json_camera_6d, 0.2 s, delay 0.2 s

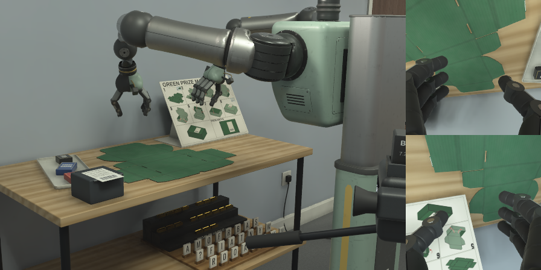R 10 -136 2080, -37 91 20, -64 -10 -76, 68, tips 0 -44 145, 23 41 146, 0 41 146, -23 41 146. L -247 -87 1817, 2 84 54, -96 17 -23, 68, tips 0 44 145, 23 -42 147, 0 -42 147, -23 -42 147. Base. Camera 1302, 1 -97 -22
{"right": {"position": [0.010, -0.136, 2.080], "rotation": [0.670, 0.409, -0.619, -0.644, -0.096, -0.759], "gripper": 0.068, "thumb": [0.000, -0.044, 0.145], "index": [0.023, 0.041, 0.146], "middle": [0.000, 0.041, 0.146], "ring": [-0.023, 0.041, 0.146]}, "left": {"position": [-0.247, -0.087, 1.817], "rotation": [0.281, 0.512, -0.812, -0.960, 0.168, -0.226], "gripper": 0.068, "thumb": [0.000, 0.044, 0.145], "index": [0.023, -0.042, 0.147], "middle": [0.000, -0.042, 0.147], "ring": [-0.023, -0.042, 0.147]}, "base": [0.000, 0.000, 0.000]}

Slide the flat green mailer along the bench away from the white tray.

{"right": {"position": [-0.022, -0.118, 2.079], "rotation": [0.660, 0.433, -0.614, -0.634, -0.118, -0.765], "gripper": 0.071, "thumb": [0.000, -0.045, 0.145], "index": [0.023, 0.043, 0.146], "middle": [0.000, 0.043, 0.146], "ring": [-0.023, 0.043, 0.146]}, "left": {"position": [-0.289, -0.064, 1.829], "rotation": [0.651, 0.443, -0.617, -0.759, 0.387, -0.524], "gripper": 0.070, "thumb": [0.000, 0.045, 0.145], "index": [0.023, -0.043, 0.146], "middle": [0.000, -0.043, 0.146], "ring": [-0.023, -0.043, 0.146]}, "base": [0.000, 0.000, 0.000]}
